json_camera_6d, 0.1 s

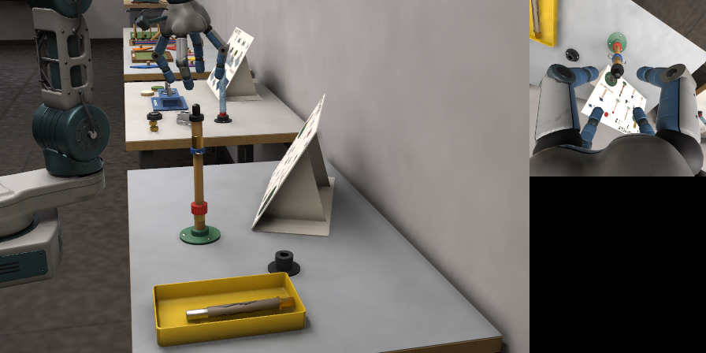R -156 -227 1317, 12 89 45, 12 -46 88, 90, tips 0 -55 158, 54 0 157, 0 55 157, -54 0 157. Base. Camera 642, 1 -94 -35
{"arm": {"position": [-0.156, -0.227, 1.317], "rotation": [-0.986, 0.053, 0.160, 0.118, -0.460, 0.880], "gripper": 0.090, "thumb": [0.000, -0.055, 0.158], "index": [0.054, 0.000, 0.157], "middle": [0.000, 0.055, 0.157], "ring": [-0.054, 0.000, 0.157]}, "base": [0.000, 0.000, 0.000]}

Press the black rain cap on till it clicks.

{"arm": {"position": [-0.155, -0.225, 1.317], "rotation": [-0.985, 0.056, 0.163, 0.121, -0.452, 0.884], "gripper": 0.090, "thumb": [0.000, -0.055, 0.157], "index": [0.055, 0.000, 0.157], "middle": [0.000, 0.055, 0.157], "ring": [-0.054, 0.000, 0.157]}, "base": [0.000, 0.000, 0.000]}
